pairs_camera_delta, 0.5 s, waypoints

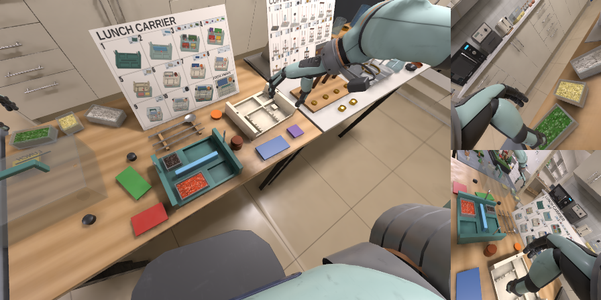R 153 -133 430, -6 50 86, -90 -41 17, 56, tips 12 5 105, 18 73 106, 3 73 105. L -609 -93 469, -6 50 86, 32 83 -46, 63, tips 13 -2 104, 18 -77 106, 3 -77 105. Base. Camera 507, 6 -50 -86

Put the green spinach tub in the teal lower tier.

R: position x=+0 y=+0 z=+0 grip=-1 thumb thumb_x=+0 thumb_y=+0 thumb_z=+0 index index_x=-1 index_y=+0 index_z=+0 middle middle_x=+0 middle_y=+0 middle_z=+0 | L: position x=-9 y=+28 z=+43 rotation rx=-0.1 ry=-0.5 rz=-0.1 grip=+1 thumb thumb_x=+0 thumb_y=-1 thumb_z=+0 index index_x=+0 index_y=+0 index_z=+0 middle middle_x=+0 middle_y=+1 middle_z=+0 | base forward=+0 left=+0 turn_left=+0.0
